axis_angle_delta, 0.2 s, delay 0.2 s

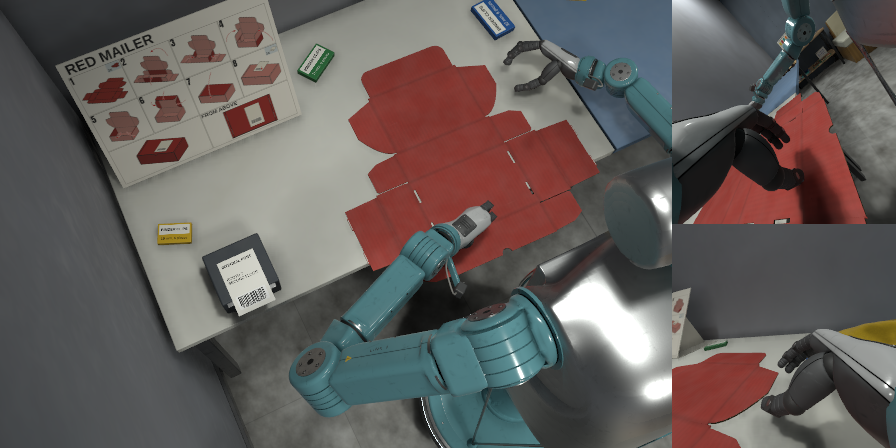R 604 -202 820, 21 80 -57, 97 -10 22, 49, tips 15 12 125, 21 75 125, 4 77 125. L 312 65 830, 11 -29 -95, -30 90 -31, 45, tips 15 -17 124, 21 -77 125, 4 -77 125. Base. Camera 19 512 2122, 31 -14 -94, -42 -91 0

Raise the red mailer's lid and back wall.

right position: 0.3 0.4 -1.0; rotation: 0.97 0.15 -0.21 15.2; gripper: 3.5; thumb: 0.0 0.7 0.0; index: 0.0 -0.8 0.0; middle: 0.0 -0.8 0.0
left position: -1.9 -1.0 -2.8; rotation: 0.08 0.36 -0.93 2.1; gripper: 4.5; thumb: 0.0 0.0 0.0; middle: 0.0 0.0 0.0
base: 0.0 0.0 0.0
